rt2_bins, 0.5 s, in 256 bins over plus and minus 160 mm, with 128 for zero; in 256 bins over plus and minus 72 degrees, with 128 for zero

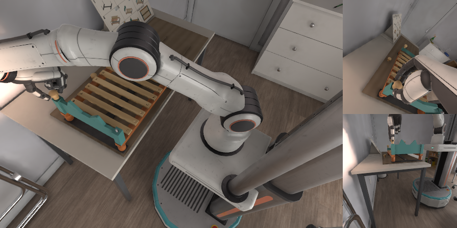R 683 246 990, 0 0 -100, 2 -100 0, 28, tips 21 40 177, 34 90 178, 9 89 178, -14 61 79, -31 59 72. Base. Camera 82 421 1617, 24 -48 -84, -83 -55 8

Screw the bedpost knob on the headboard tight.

0 127 128 128 128 128 207 192 128 127 128 128 130 128 128 131 128 128 126 135 128 126 133 128 128 128
